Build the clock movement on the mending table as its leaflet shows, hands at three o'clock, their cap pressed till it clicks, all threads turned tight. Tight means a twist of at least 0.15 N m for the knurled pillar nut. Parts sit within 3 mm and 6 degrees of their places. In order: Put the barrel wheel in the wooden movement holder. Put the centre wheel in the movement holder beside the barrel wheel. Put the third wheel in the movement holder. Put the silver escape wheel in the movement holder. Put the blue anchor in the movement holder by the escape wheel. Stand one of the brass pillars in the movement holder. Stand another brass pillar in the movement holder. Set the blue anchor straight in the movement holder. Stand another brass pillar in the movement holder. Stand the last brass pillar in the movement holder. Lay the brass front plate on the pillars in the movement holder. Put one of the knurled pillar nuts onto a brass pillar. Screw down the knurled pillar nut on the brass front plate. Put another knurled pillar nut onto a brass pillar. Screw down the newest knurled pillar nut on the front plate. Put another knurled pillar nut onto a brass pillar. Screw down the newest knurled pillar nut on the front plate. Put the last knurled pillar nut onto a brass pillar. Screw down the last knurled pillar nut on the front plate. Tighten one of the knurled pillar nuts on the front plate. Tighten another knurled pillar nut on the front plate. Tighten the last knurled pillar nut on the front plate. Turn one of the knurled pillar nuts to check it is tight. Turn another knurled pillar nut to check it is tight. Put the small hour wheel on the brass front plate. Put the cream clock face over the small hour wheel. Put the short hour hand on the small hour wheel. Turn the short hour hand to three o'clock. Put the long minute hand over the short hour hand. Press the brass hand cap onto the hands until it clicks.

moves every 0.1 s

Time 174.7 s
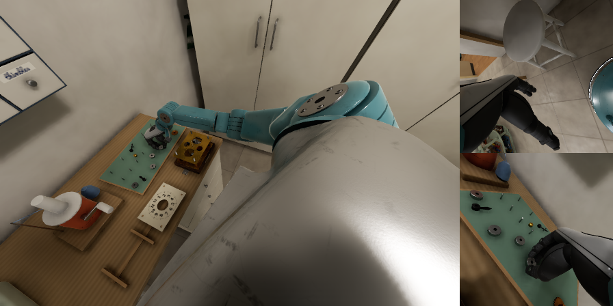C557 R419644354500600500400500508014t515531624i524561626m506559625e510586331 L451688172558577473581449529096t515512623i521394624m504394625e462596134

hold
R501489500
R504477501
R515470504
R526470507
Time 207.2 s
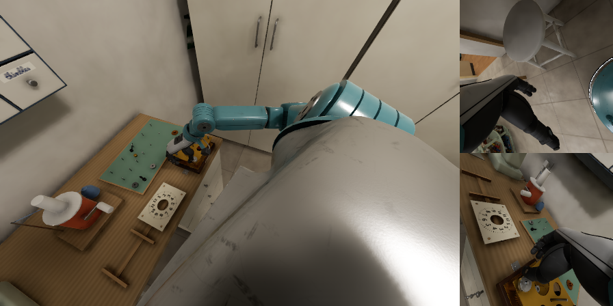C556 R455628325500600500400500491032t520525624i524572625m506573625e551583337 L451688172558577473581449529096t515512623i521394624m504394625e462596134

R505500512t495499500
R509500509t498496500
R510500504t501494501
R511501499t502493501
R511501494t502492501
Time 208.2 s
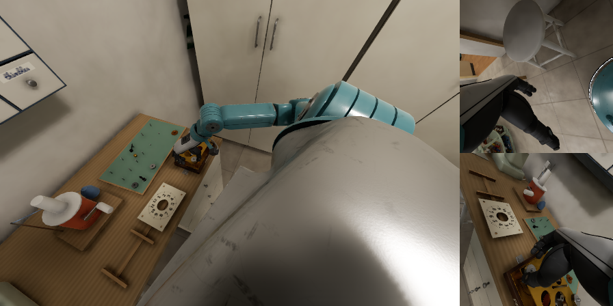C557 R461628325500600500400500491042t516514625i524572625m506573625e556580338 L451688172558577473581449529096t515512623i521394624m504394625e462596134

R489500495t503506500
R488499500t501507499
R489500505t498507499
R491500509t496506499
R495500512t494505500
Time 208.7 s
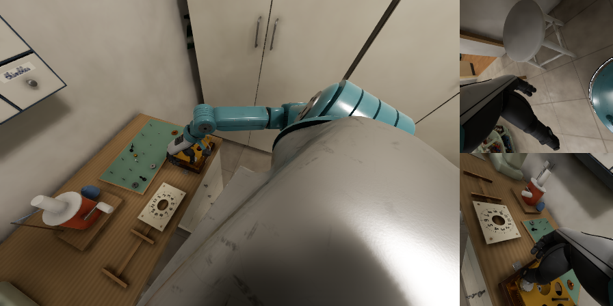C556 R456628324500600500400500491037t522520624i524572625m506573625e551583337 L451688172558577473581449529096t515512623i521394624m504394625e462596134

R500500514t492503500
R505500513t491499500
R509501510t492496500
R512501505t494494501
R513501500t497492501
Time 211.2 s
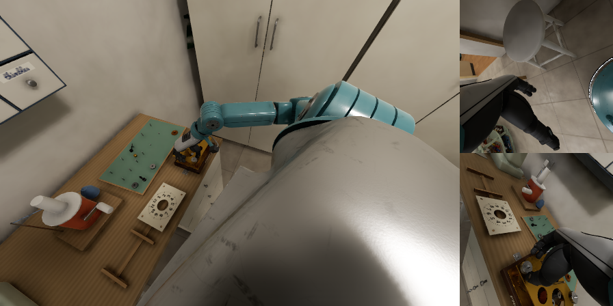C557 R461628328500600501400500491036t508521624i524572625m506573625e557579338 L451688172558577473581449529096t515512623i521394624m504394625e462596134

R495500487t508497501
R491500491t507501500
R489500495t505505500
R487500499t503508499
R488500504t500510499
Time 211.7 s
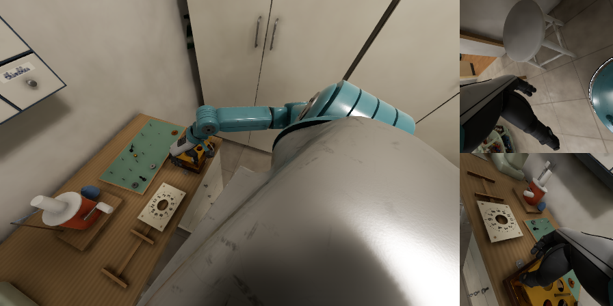C557 R458628323500600500400500491044t519513625i524572625m506573625e553583337 L451688172558577473581449529096t515512623i521394624m504394625e462596134

R491499509t498510499
R494499510t495509499
R496499508t493508499
Rt491505499
Rt491501500
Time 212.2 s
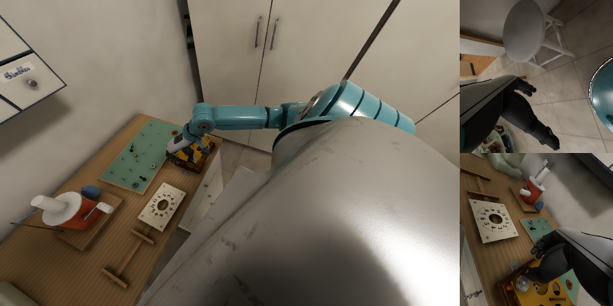C557 R455628326500600500400500491031t518526624i524572625m506573625e550583337 L451688172558577473581449529096t515512623i521394624m504394625e462596134

Rt493499500
Rt498496501
R500500501t502495501
R502501505
R504501509t503495500
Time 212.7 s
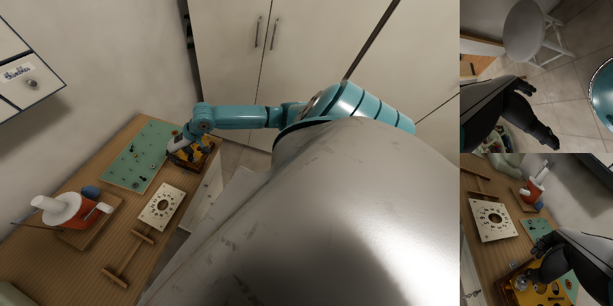C557 R455628327499600500400499491031t515526624i524572625m506573625e551583337 L451688172558577473581449529096t515512623i521394624m504394625e462596134

R508501509t501494500
R511501507t499491501
R512501502t499489502
R513501497t500487502
R511501492t502489501
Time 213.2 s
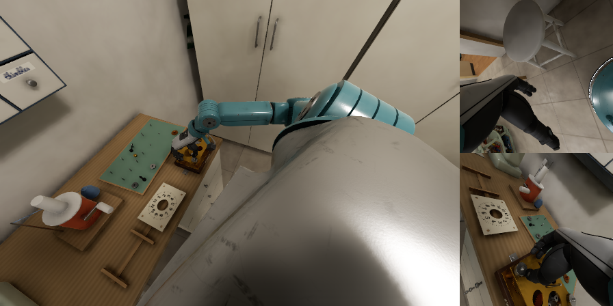C557 R459628330499600501400500491035t512522624i524572625m506573625e555579338 L451688172558577473581449529096t515512623i521394624m504394625e462596134

R508501488t504491501
R502500488t504497500
R498500489t503501500
R493500491t500505500
R491500493t499507500
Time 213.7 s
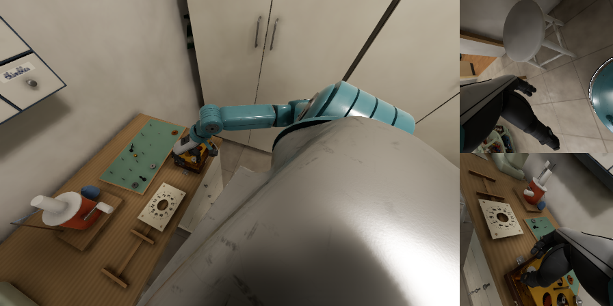C557 R460628324500600500400500491043t517514625i524572625m506573625e555581337 L451688172558577473581449529096t515512623i521394624m504394625e462596134

R489500498t498509499
R488500503t498509499
R489500508t497510499
R492500512t495508499
R497500515t492507499
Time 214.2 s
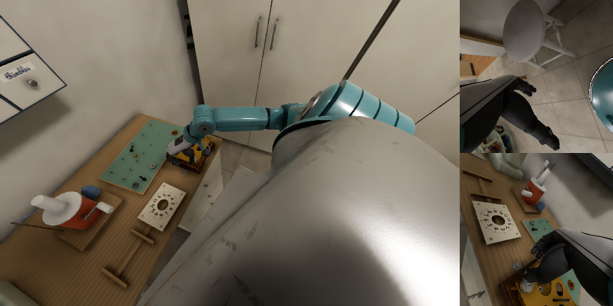C556 R455629325500600500400500491033t521524624i524572625m506573625e551583337 L451688172558577473581449529096t515512623i521394624m504394625e462596134

R502500515t490503499
Rt493499500
R501500503t497496500
Rt502495501
Rt503495501
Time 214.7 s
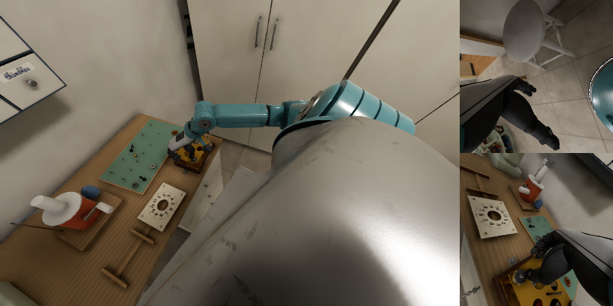C557 R456629329500600500400500491031t512526624i524572625m506573625e551582338 L451688172558577473581449529096t515512623i521394624m504394625e462596134

R501500500t504495501
R505500502t504495501
R509499503t504495501
R513500501t504493501
R513501497
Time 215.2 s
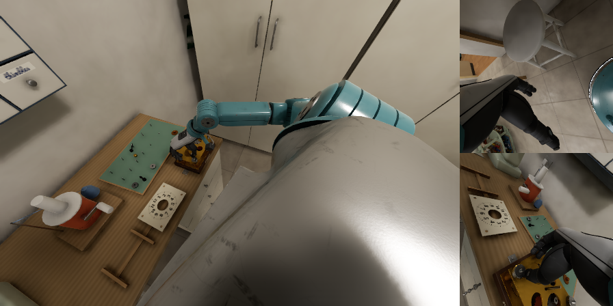C557 R458628330499600500400499491033t514524624i524572625m506573625e554580338 L451688172558577473581449529096t515512623i521394624m504394625e462596134

R511501492t504493501
R508501488t506494500
R502500487
R498500488t506501500
R493500491t502503500
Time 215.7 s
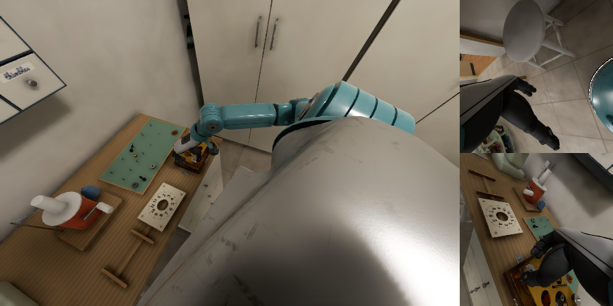C557 R461628325500600500400500491042t518515625i524572625m506573625e556580338 L451688172558577473581449529096t515512623i521394624m504394625e462596134

R490500493t501505500
R489500498t499506500
R489500502t497506500
R491501507t496506500
R494500511t494504499
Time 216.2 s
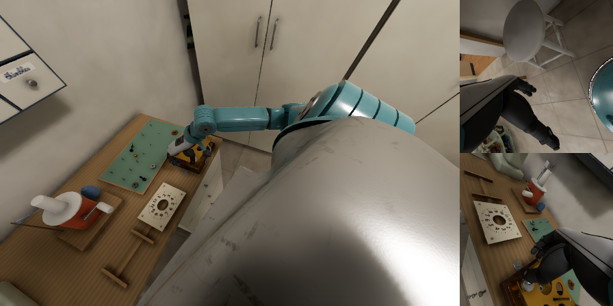C556 R456628324500600500400500491037t521520625i524572625m506573625e551583337 L451688172558577473581449529096t515512623i521394624m504394625e462596134

R498500514t493503499
R503500514t491500499
R508501511t493497500
R511501507t494495501
R512501502t496492501
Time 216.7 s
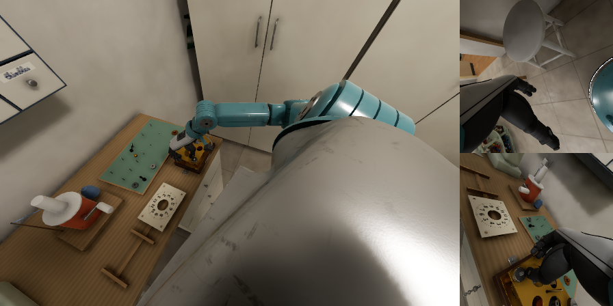C557 R457628330500600500400500491031t512526623i524572625m506573625e553581338 L451688172558577473581449529096t515512623i521394624m504394625e462596134

R512501498t500493501
R510501494t502494501
R507500490t504495501
R502500488t505498501
R497500488t506500500
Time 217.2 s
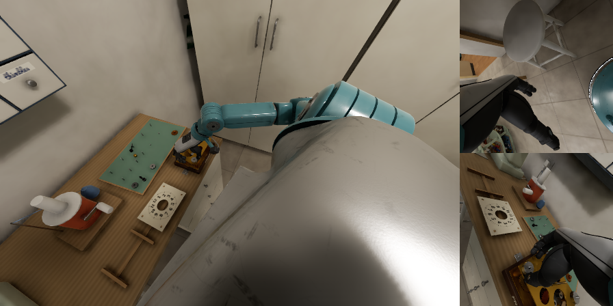C557 R461629327500600500400500491039t510518624i524572625m506573625e557579338 L451688172558577473581449529096t515512623i521394624m504394625e462596134

R493500490t507502500
R489500492t506505500
R488500497t505508500
R487499502t502510499
R489499507t499511499
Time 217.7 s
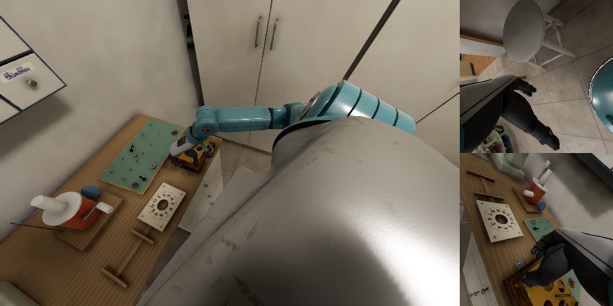C556 R458629323500600500400500491044t519513625i524572625m506573625e552583337 L451688172558577473581449529096t515512623i521394624m504394625e462596134

R491499511t497515498
R494499514t495518498
R496499515t493521498
R497499513t488523497
Rt485525497
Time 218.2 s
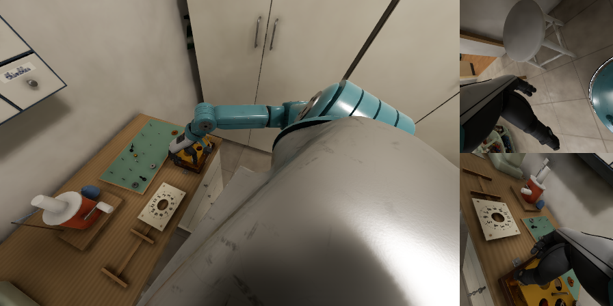C556 R457629327501600499400501491046t530511625i524572625m506573625e551582338 L450688172558577473581449529096t515512623i521394624m504394625e462596134

Rt482513499i500499500
Rt485512499i499496499m500496499
R495499508t486516498i499493499m500493498
R498499504t487519497i499493498m500493498
R501498499
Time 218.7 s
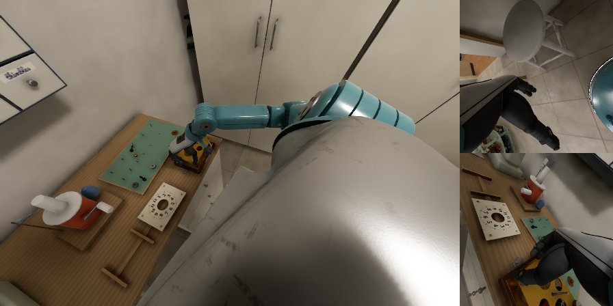C556 R457629326501600499400501492041t529512624i523566624m506570624e552582338 L451688172558577473581449529096t515512623i521394624m504394625e462596134

R501494499
R498490500t490516498
R497487503t494502501i501508502m500506502
R499491503t492498501
R500496501500499500500t494495502
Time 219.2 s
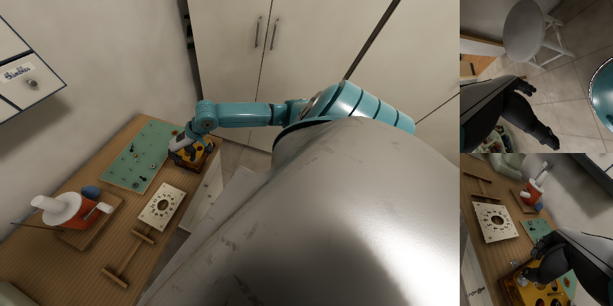C557 R458625325500600500400500491032t519523624i523570625m506570625e553581338 L451688172558577473581449529096t515512623i521394624m504394625e462596134

Rt496498500
Rt497498500
R500500500t498499500i500499500m500499500
R498492500
R494483500
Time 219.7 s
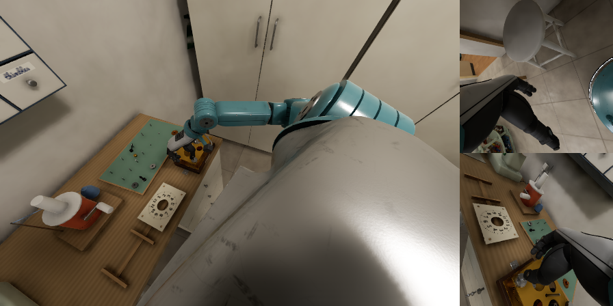C557 R457623325500600500400500491034t514522624i524571625m506571625e552580338 L451688172558577473581449529096t515512623i521394624m504394625e462596134

R483485502500501500500
R469497502500502500500t501501500
R457508503500503500500
R450514503500503500500
R447516503500503500500
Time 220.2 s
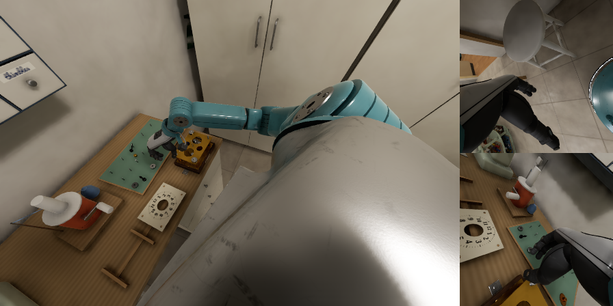C557 R437624327500600500400500495033t515522625i524571625m506571625e535586336 L451688172558577473581449529096t515512623i521394624m504394625e462596134

R447517503500503500500
R452520503500503501500
R459524503501503501500
R473525502
R487522501
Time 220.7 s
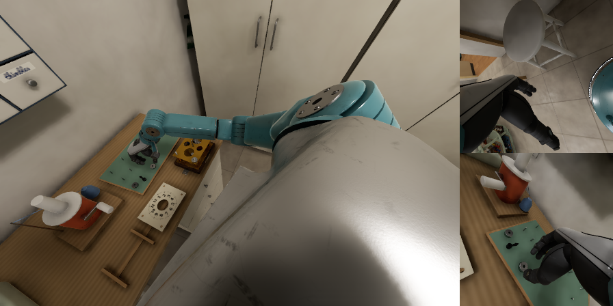C557 R417634328501600500400501499033t515522625i524571625m506571625e513590328 L451688172558577473581449529096t515512623i521394624m504394625e462596134

R497515501
hold
hold
hold
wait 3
R500507501
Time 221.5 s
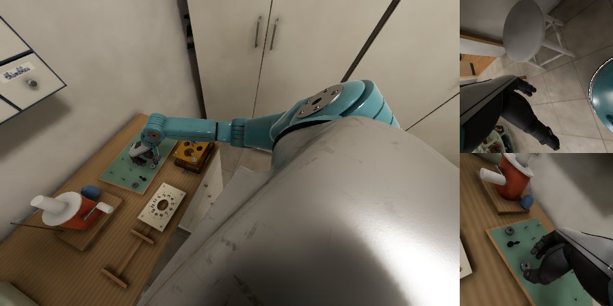C557 R417638328500600500400500499033t515522625i524571625m506571625e512591327 L451688172558577473581449529096t515512623i521394624m504394625e462596134

R501514502
R501516501
R500513500
R500507500
hold
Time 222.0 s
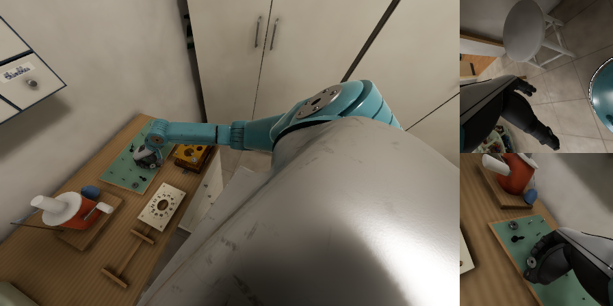C557 R417644328500600500400500499033t515522625i524571625m506571625e512592326 L451688172558577473581449529096t515512623i521394624m504394625e462596134

hold
hold
Rt500505500i500496500m500496500
hold
Rt500505500i500495500m500495500
Rt500505500i500495500m500495500
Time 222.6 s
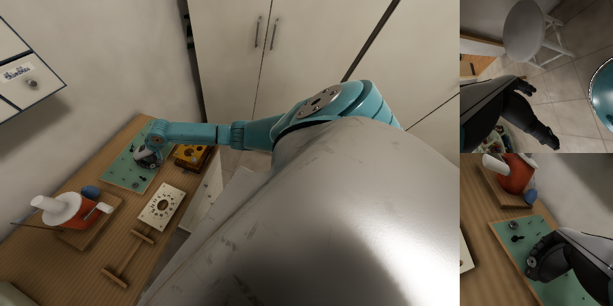C557 R417644328500600500400500499024t515527625i524566625m506566625e512592326 L451688172558577473581449529096t515512623i521394624m504394625e462596134

Rt500505500i500495500m500495500
Rt500505500i500495500m500495500
Rt500505500i500495500m500495500
Rt500501500i500499500m501500500
R500501500t501507498i499497499m500498499
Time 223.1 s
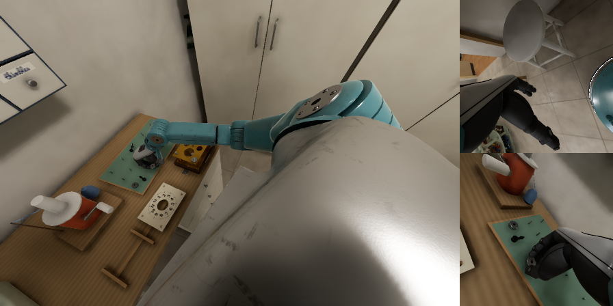C557 R417644328500600500400500499017t515530625i524562626m507562626e512592326 L451688172558577473581449529096t515512623i521394624m504394625e462596134

Rt501513496i499495498m500496498
Rt502517494i499492497m499493497
hold
Ri499491497m499492497
Rt501510497i499493498m500495498
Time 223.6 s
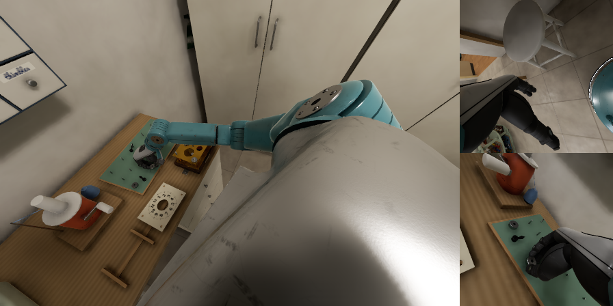C557 R417644328500600500400500499014t515533624i524562625m506561625e512592326 L451688172558577473581449529096t515512623i521394624m504394625e462596134

hold
hold
R501489500
R504477501
R514469504
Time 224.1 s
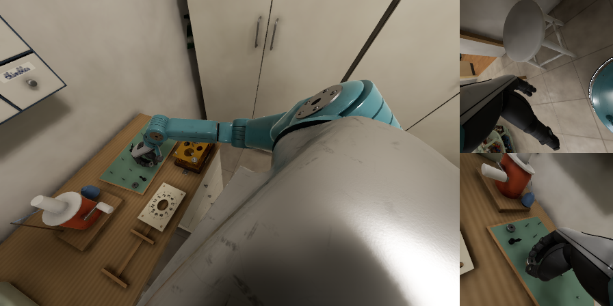C557 R418638329500600500400500499014t515532624i525562625m506561625e514591327 L451688172558577473581449529096t515512623i521394624m504394625e462596134

R526468506
R535471508t501512497
R539474509t501513496i498492498m500495498
R539476509t501515496i498491498m500494498
R537478508499500499500t501516495i498491497
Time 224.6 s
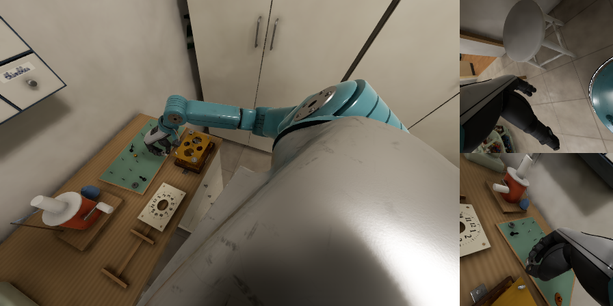C557 R437624333499600500400499499014t515532624i524562626m507561625e530587336 L451688172558577473581449529096t515512623i521394624m504394625e462596134

R530484506
R522491505m499493497
R513500503t501513496i499492498m499494498
R506508501t501511497i499493498m499496498
R502508500
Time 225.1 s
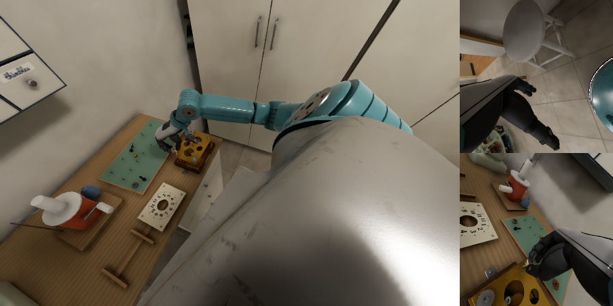C557 R445622335500600500400500499014t515532624i524562626m506561625e540583338 L451688172558577473581449529096t515512623i521394624m504394625e462596134

hold
hold
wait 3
R499500501
hold
hold
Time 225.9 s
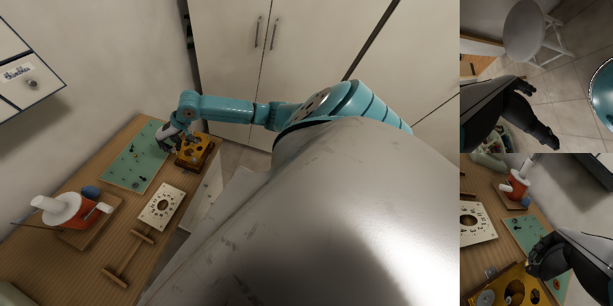C557 R445623335500600500400500499014t515532624i524562626m506561625e540584338 L451688172558577473581449529096t515512623i521394624m504394625e462596134

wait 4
R502501500499500500500
R503502501
R502502501499500500500
R500502500
R500502500
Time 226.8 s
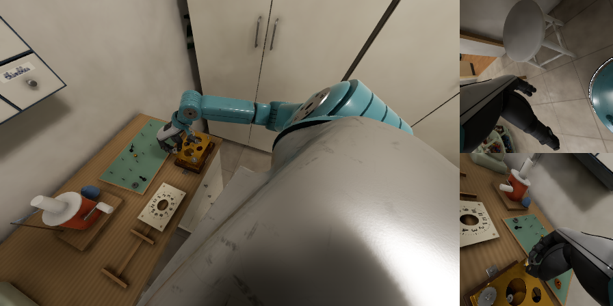C557 R446623335500600498400500499014t515532624i524562626m506561625e541584338 L451688172558577473581449529096t515512623i521394624m504394625e462596134

R500502500
R500503500
R500505500
hold
hold
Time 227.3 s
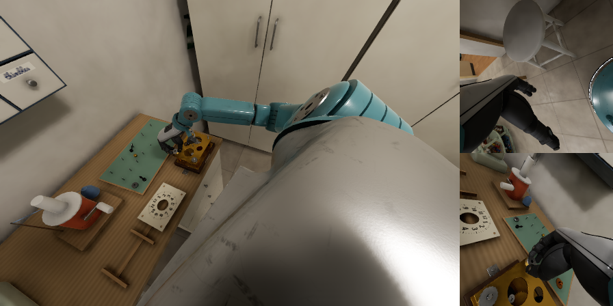C557 R446625335500600498400500499014t515532624i524562626m506561625e541584338 L451688172558577473581449529096t515512623i521394624m504394625e462596134

hold
R500505500
R500509500
hold
hold
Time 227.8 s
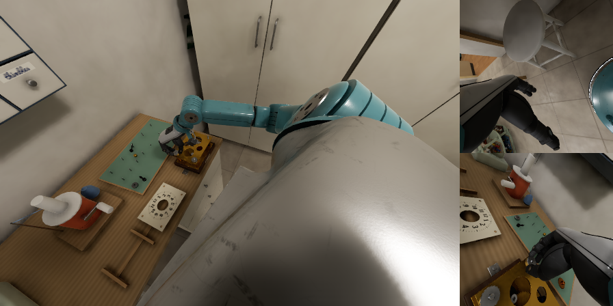C557 R446628335500600498400500499014t515532624i524562626m506561625e541585337 L451688172558577473581449529096t515512623i521394624m504394625e462596134

R500500500
hold
Rt501508498i499494498m500497499
Rt500503500i500498500m500499500
Rt500499500i500501500m500501500
Rt500499500i500502500m500501500
Rt500498500i500502500m500502500
Rt500498500i500502500m500503500
Rt500495500i500505500m500506500
Rt500492500i500508500m500508500
Rm500507500
hold
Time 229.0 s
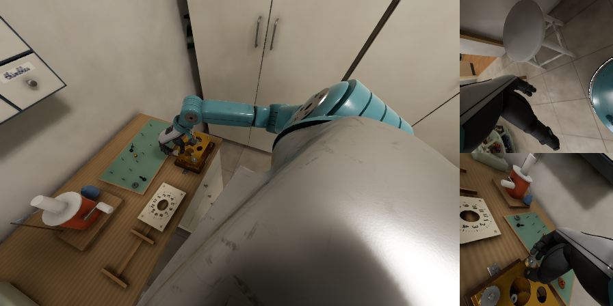C557 R446628335500600498400500499032t515523625i524571626m506570625e541585337 L451688172558577473581449529096t515512623i521394624m504394625e462596134

hold
hold
R499500500
R493500499m501500500
R487500498501500501500
R488500494
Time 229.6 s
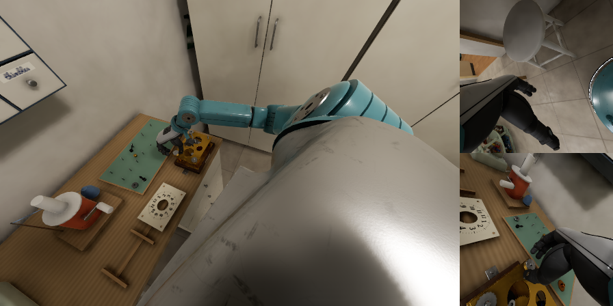C557 R443628335500600499400500499036t514520625i524573626m507572625e539586337 L451688172558577473581449529096t515512623i521394624m504394625e462596134

R491500491501500500500
R491500491t502505499
R488500493t503507499i499500500
R487500498t502510499
R487500503t500511498
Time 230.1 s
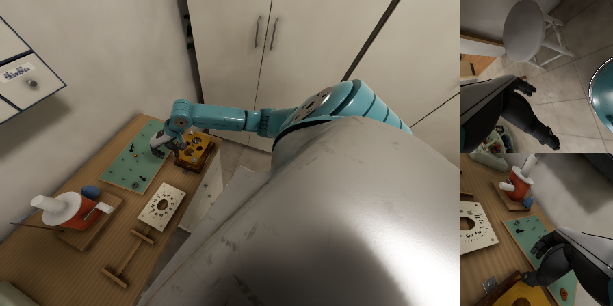C556 R438628331500600499400500499041t518516625i524573626m507572625e533588335 L451688172558577473581449529096t515512623i521394624m504394625e462596134

R490499509t498510498
R494500512t496507498
R499500514t495503499
R504500512t496499501
R508500509t497497501
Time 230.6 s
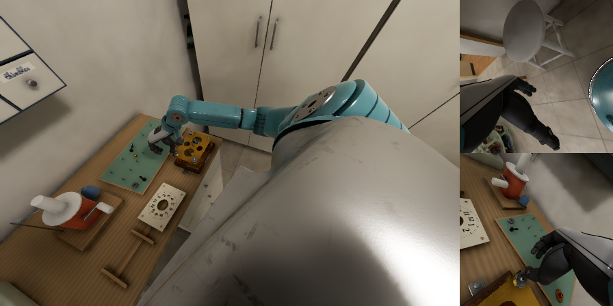C557 R436628336500600499400500499029t516528622i524573626m507572625e531587336 L451688172558577473581449529096t515512623i521394624m504394625e462596134

R510501505t498495502
R511501501t500494501
R512501496t501492502
R510501492t502491502
R507501489t503491501
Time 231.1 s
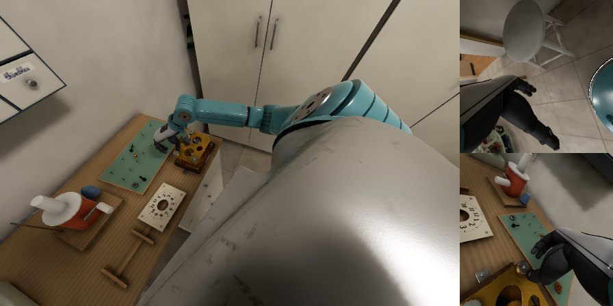C557 R441628337500600500400500499034t510523624i524573626m507572625e537586337 L451688172558577473581449529096t515512623i521394624m504394625e462596134

R501501486t505494501
R497500486t506498500
R492500489t506502500
R489500493t504504500
R488500498t503507500
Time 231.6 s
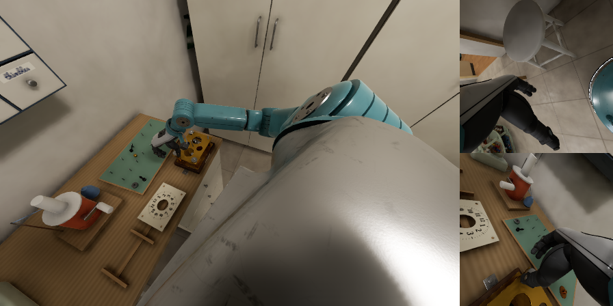C557 R439628332500600500400500499044t517513625i524573626m507572625e535587335 L451688172558577473581449529096t515512623i521394624m504394625e462596134

R488499503t501509499
R490499508t499510499
R493500511t496510499
R498500514t493507499
R503500514t492503499
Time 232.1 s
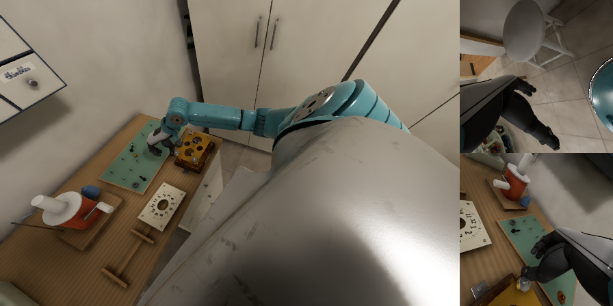C556 R436628335500600499400500499031t521526624i524573626m507572625e531587336 L451688172558577473581449529096t515512623i521394624m504394625e462596134

R508500511t492499500
R511501507t493496500
R512501502t494493501
R512501497t497491501
R510501492t500490502
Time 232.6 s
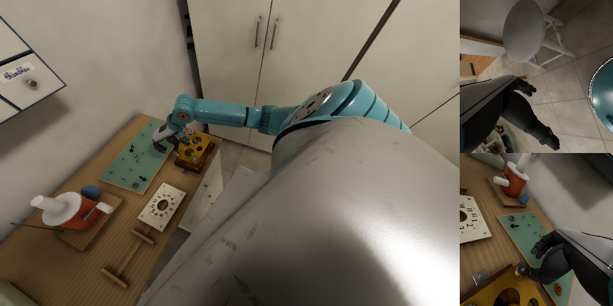C557 R440628337500600500400500499029t510528623i524573626m507572625e536586337 L451688172558577473581449529096t515512623i521394624m504394625e462596134

R507501489t503490502
R502501487t506491502
R497501487t508495501
R493501489t509499501
R489500492t508504500
